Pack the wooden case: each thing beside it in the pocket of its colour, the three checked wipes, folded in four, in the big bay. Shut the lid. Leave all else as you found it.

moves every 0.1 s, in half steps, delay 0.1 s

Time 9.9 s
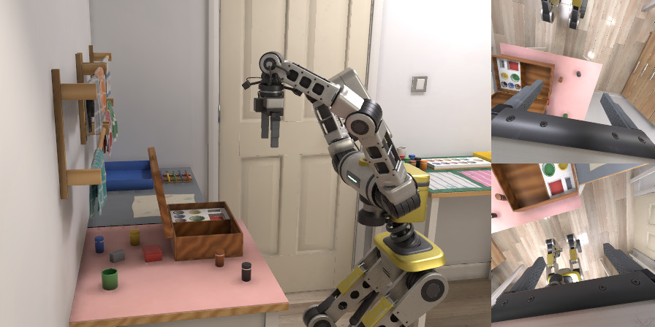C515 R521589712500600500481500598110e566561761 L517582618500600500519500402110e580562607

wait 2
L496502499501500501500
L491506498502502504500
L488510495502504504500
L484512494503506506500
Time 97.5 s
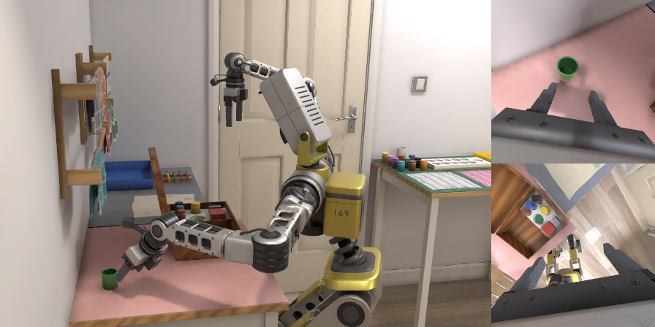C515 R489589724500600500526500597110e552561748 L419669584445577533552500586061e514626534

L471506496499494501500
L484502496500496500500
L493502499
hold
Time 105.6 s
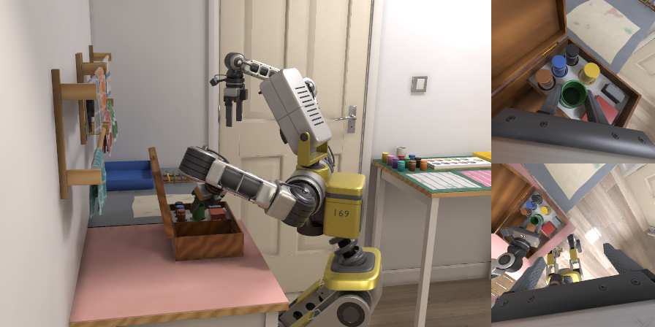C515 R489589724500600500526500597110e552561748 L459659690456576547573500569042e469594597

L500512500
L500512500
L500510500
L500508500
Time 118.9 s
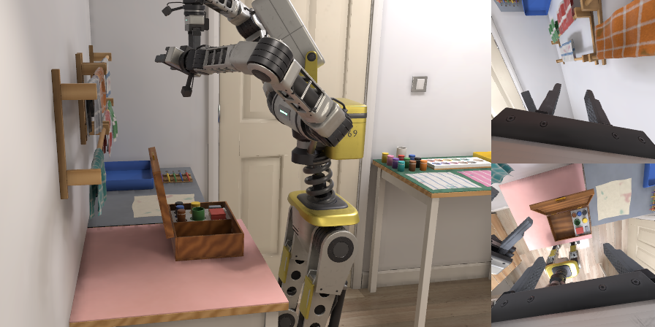C515 R459529681500600500477500597110e502502732 L433530653430507571431469435045e514521556

L407478358552428455500e513490498
L421482344555426455500
L442486338559426456500
L466494342560428458500e517488499
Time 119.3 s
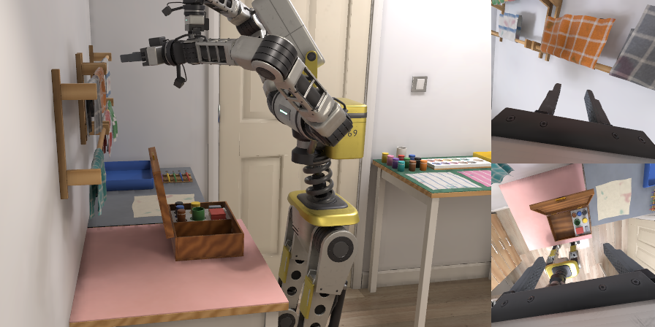C515 R459529681500600500477500597110e502502732 L413525621406516529475520405045e518519555

L488504353559432459500e520484502
L507510371556436462500e517484502
L523516389555442464500e516486501
L535516408554448465500e516488501
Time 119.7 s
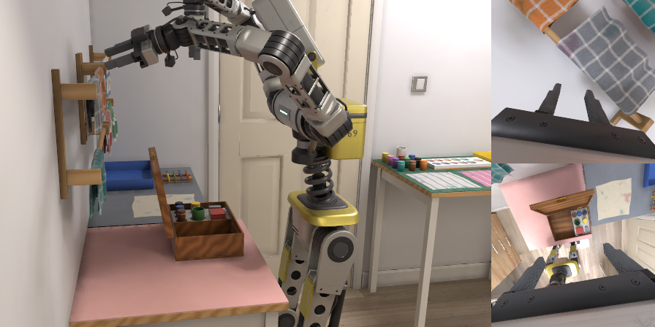C515 R459529681500600500477500597110e502502732 L412526590409541493532559426045e522516555

L545516424549452467500e516490501
L550512440548456468500e514490502
L552508455545462471500e513490501
L554504468541468473500e513492501
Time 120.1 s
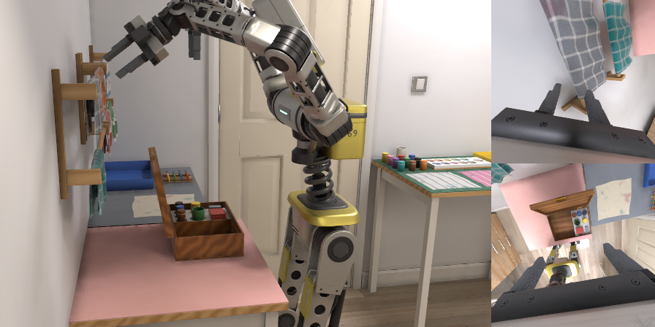C515 R459529681500600500477500597110e502502732 L422530575427567485567567468045e525514555

L551500476537472474500e511492502
L549496485534476477500e510492501
L545496492532480480500e510494501
L541494494526484483500e510494501
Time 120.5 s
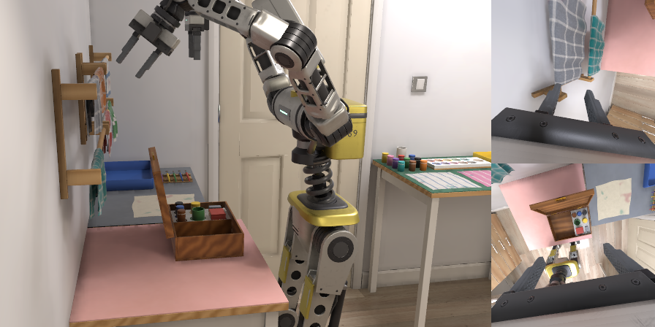C515 R459529681500600500477500597110e502502732 L433529570443582493582557501045e528513555

L535492497522488485500
L528492499518490486500
L521494500514492491500
L514494502510496495500
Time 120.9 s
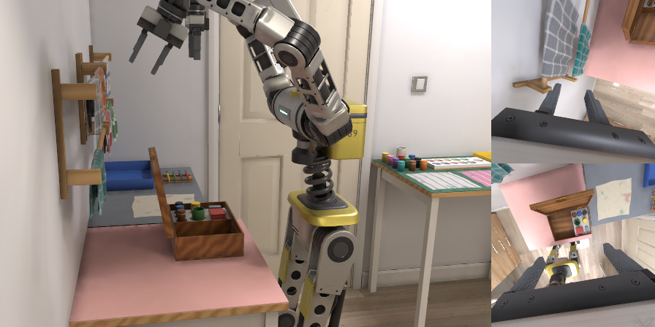C515 R459529681500600500477500597110e502502732 L440528569453588501587546517045e529512554

L509496502506498497500
hold
L500500500
hold
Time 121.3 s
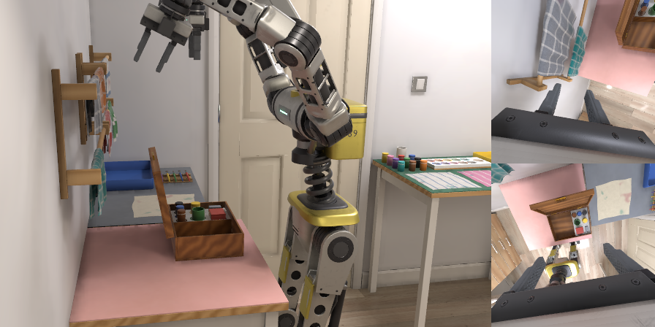C515 R459529681500600500477500597110e502502732 L442527570454589504587544520045e529512554

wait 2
R500500494497500500500
R499500486494500500500
R497500476490502502500
R497500465486502501500e500498494
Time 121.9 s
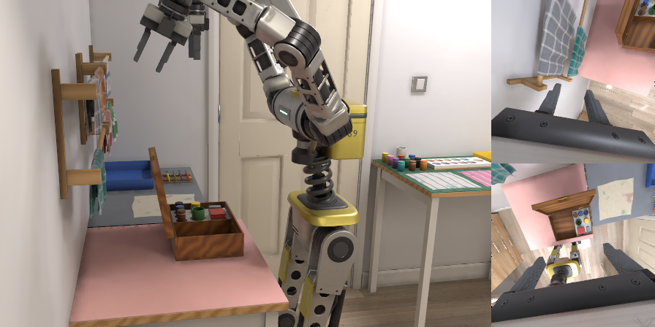C515 R459529679500600497477503597110e501502732 L442527570454589504587544520045e529513554

R498500455480502501500e501496493
R497496443475504501500e500498494
R498492434472506501500e497498492
R499488424469508499500e495498490
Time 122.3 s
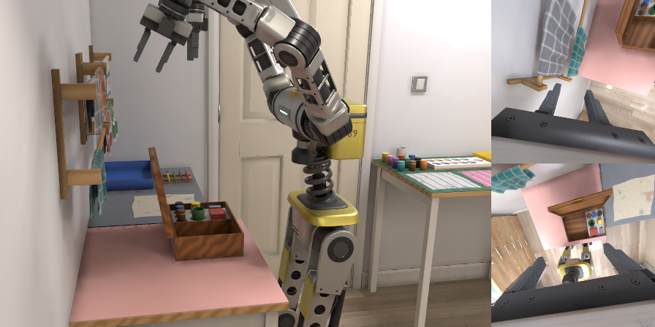C515 R458529668499598481480518596110e501501730 L442527570454589504587544520045e529512554

R499482415463510496500e495498490
R502476409457512496500e498498490
R504468404454514494500e498498490
R504456401450516490500e495498487
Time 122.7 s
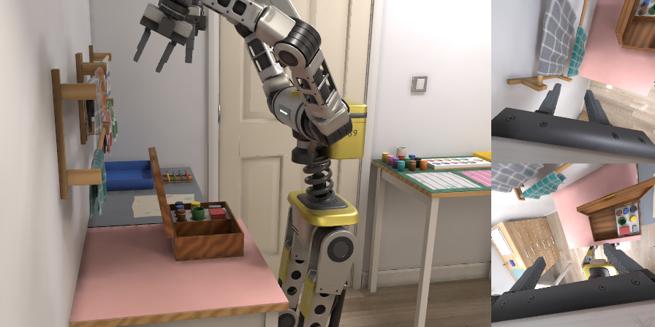C515 R458524649498589454488545588110e500501727 L442527570454589504587544520045e529512554

R501446398447518487500e495498487
R500438400445520483500e495498485
R497428402442524477500e495498485
R493418410441526473500e495500485
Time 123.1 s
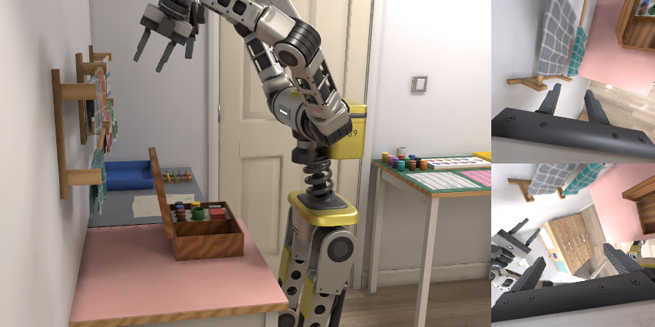C515 R458512627498564423506576564110e499500723 L442527570454589504587544520045e529512554

R486410420439528469500e494500483
R477406430439530463500e494500483
R468406441439532460500e492498482
R457408455439534457500e492500482
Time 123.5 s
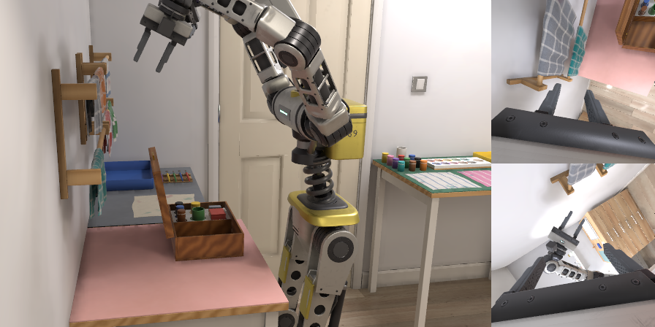C515 R454492610490526404538590521110e498500719 L442527570454589504587544520045e529512554

R448414471438534452500e494500483
R440426486440536448500e495500482
R429440500442538447500e493502480
R424456512444538446500e493502480
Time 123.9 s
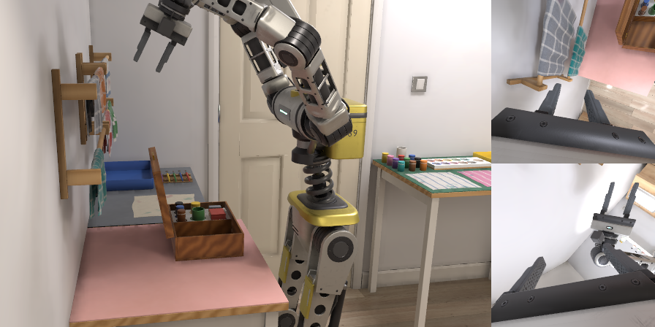C515 R442475605466490406566568469110e497500715 L442527570454589504587544520045e529513554

R420474522445540444500e492502479
R421492533448540444500e493502480
R425512540452540443500e492502479
R434518543448538439500e490504478
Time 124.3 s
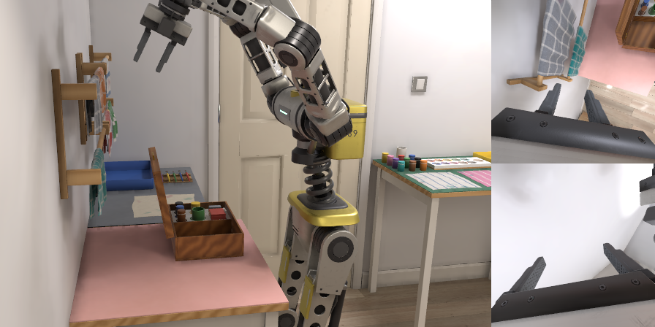C515 R425471610434477429570517430110e495500710 L442527570454589504587544520045e529512554

R448522536439534433500e483508474
R462526530433528428500e479512473
R473540524434524424500e477514471
R484558518438522422500e476516473
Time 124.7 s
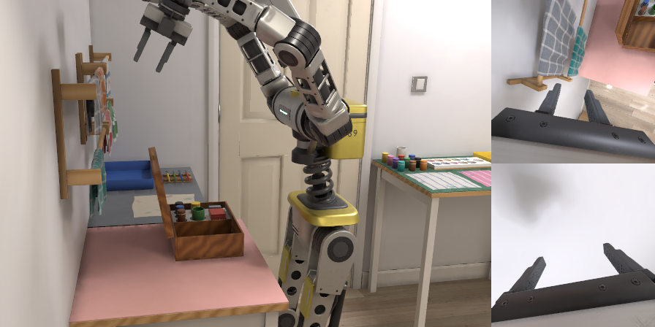C515 R414476618411492455543450425110e491503705 L442527570454589504587544520045e529512554

R495572512445522420500e476518473
R505584507453522421500e476518473
R511594502461522424500
R517600499470520426500
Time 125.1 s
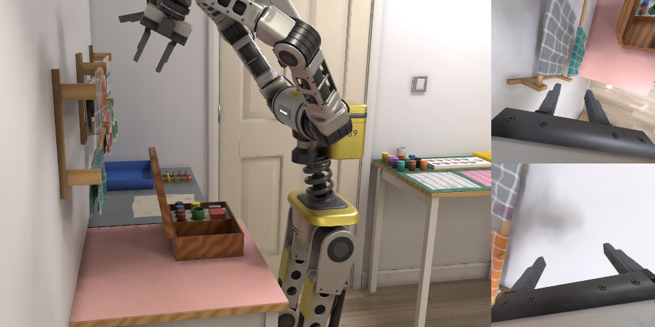C515 R414493620411531466489414451110e486507699 L442527570454589504587544520045e529512554

R524596497478518429500
R531588496484518434500
R537578496489516441500
R538566497491512448500
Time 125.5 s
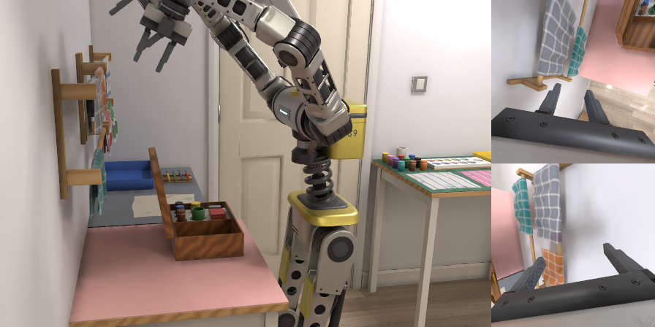C515 R420514619433567469440426470110e481511694 L442527570454589504587544520045e529512554

R535552497494510454500
R531542499497508462500
R528532499497506470500
R523522499499504477500
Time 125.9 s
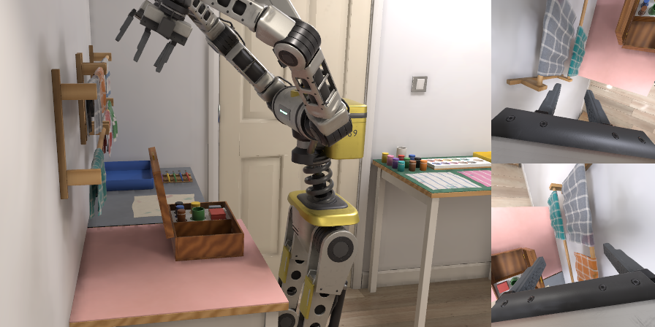C515 R428525618455584470417448478110e479515692 L442527570454589504587544520045e529512554

R516514501501502484500
R508508500
hold
hold
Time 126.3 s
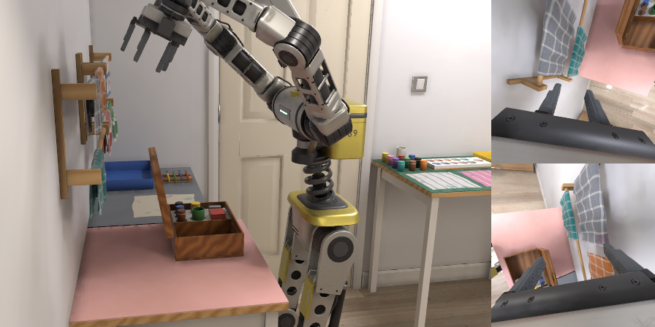C515 R430527618463588470413456479110e478515691 L442527570454589504587544520045e529512554

hold
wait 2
B503500500
B505500500
B506500500
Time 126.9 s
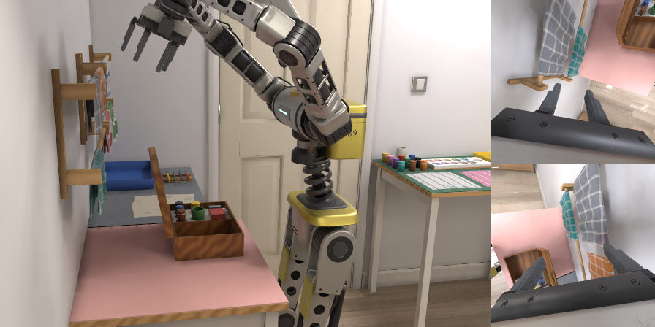C515 R430527618463588470413456479110e477515690 L441527570454589504587544520045e528512554

hold
hold
hold
hold
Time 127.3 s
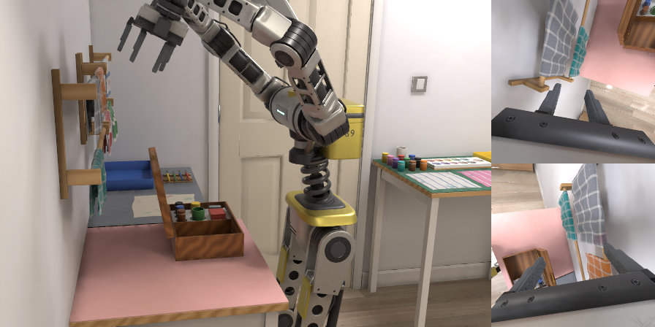C515 R429527618463588470413456479110e476515690 L440527569454589504587544520045e527512554

hold
hold
hold
hold
hold
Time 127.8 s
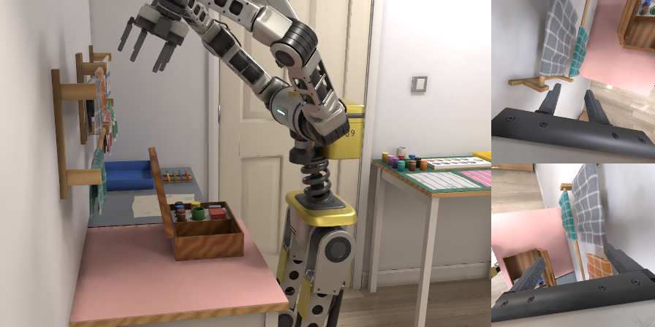C515 R429527618463588470413456479110e476515690 L440527569454589504587544520045e527512554

hold
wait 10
R491502498499500501497 L490502499499500501500
R480504495499500504480 L479504497499500504500
R466508493497500506500 L466508496497498506500
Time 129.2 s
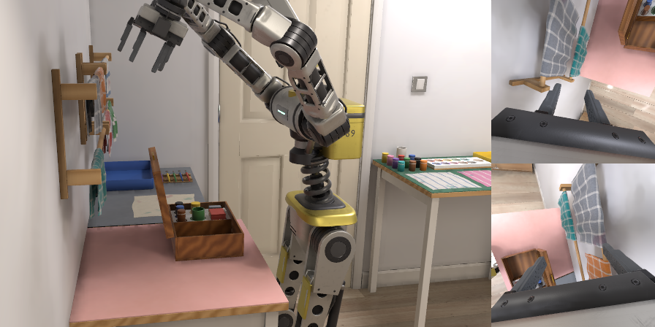C515 R427527618461587470413455480090e476516690 L438527569453588503587545520045e526513554

R457510491496498507484 L457510493496498507497
R453512489495498509500 L453512492495498509500
R450512487496500510483 L449512491493498510500
R450512487496500510500 L447510492493498510500
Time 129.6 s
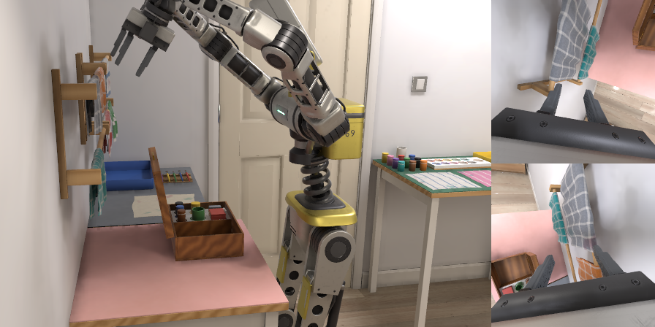C515 R417530615456584467416449480057e474519687 L428530568448585499584551520042e520514556

R450510487496498510485 L449512491496498510500
R454510491496498510500 L454510494496500510500e479504514
R461508492496500507500 L463508493496500507500
R473506494497500506500 L473504497497498506500
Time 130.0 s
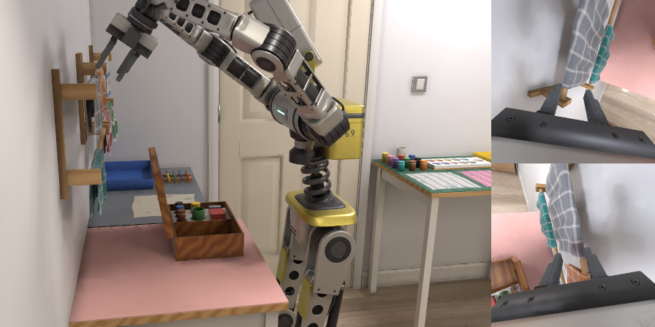C515 R407532613451580464420443481042e473523682 L418532566442582496580557518042e515516559

R483502495 L481504497499498504500
R491500498499500501500
R497500497 L497500500
hold
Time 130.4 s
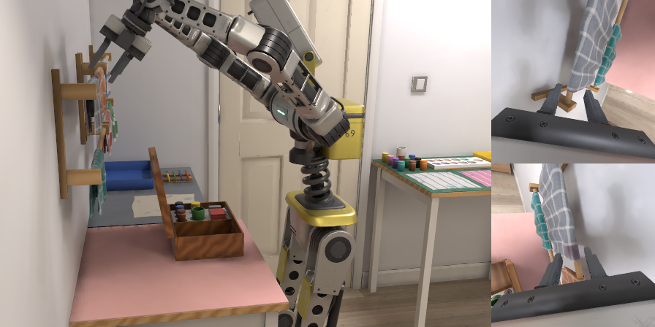C515 R404532612450579463421441481042e473524680 L415532566441581495579559519042e513516560

hold
hold
R497506500500502503500 L496506499497500503500
R493510499502504507500 L493512499497500506500
